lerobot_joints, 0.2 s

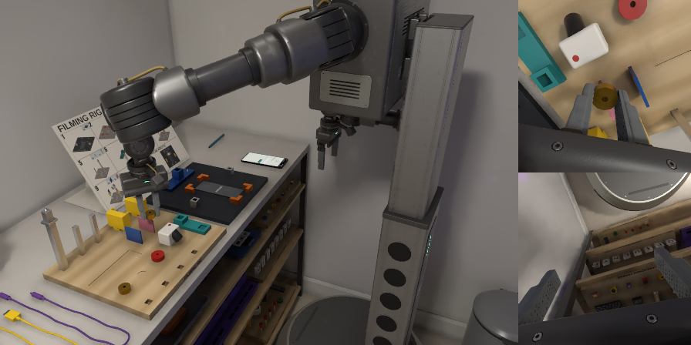R joints -27 6 -12 131 -1 -104 14, 226 -222 27, 0 0 -100, 0 100 0, 110. L joints 68 56 -90 96 -72 -14 94, 464 416 94, 0 0 -100, 56 83 0, 25. Torso joints 877. Base. Camera -258 1043 703, 46 -75 -48, -86 -51 -2
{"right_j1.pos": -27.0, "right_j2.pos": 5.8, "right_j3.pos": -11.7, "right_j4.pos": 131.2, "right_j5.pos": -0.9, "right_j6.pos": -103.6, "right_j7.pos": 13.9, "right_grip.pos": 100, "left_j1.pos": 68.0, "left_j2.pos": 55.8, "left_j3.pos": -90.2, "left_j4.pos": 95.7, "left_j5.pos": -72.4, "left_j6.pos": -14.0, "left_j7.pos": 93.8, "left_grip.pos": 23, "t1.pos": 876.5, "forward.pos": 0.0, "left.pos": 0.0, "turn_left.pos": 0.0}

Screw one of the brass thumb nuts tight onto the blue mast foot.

{"right_j1.pos": -26.9, "right_j2.pos": 5.7, "right_j3.pos": -11.6, "right_j4.pos": 131.3, "right_j5.pos": -0.8, "right_j6.pos": -103.8, "right_j7.pos": 13.7, "right_grip.pos": 100, "left_j1.pos": 72.2, "left_j2.pos": 46.9, "left_j3.pos": -94.2, "left_j4.pos": 91.7, "left_j5.pos": -72.9, "left_j6.pos": -12.7, "left_j7.pos": 111.5, "left_grip.pos": 0, "t1.pos": 875.4, "forward.pos": 0.0, "left.pos": 0.0, "turn_left.pos": 0.0}
